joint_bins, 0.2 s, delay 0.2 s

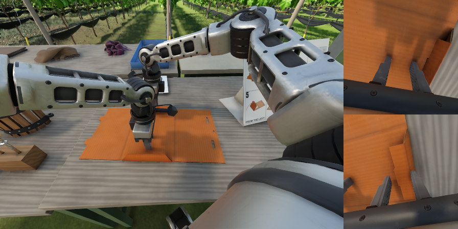R joints 105 36 -120 80 -68 74 -19, 507 -216 41, -7 5 -100, 82 -57 -9, 39. L joints 105 -13 -117 79 -67 64 -41, 374 -122 15, 0 0 -100, -82 57 0, 38. Torso joints 302. Base. Head -33 44. Camera 106 -44 399, 61 -39 -69, -54 -84 0

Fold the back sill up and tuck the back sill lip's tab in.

125 127 130 121 132 132 122 78 129 128 128 129 128 128 129 95 128 128 128 128 128 128
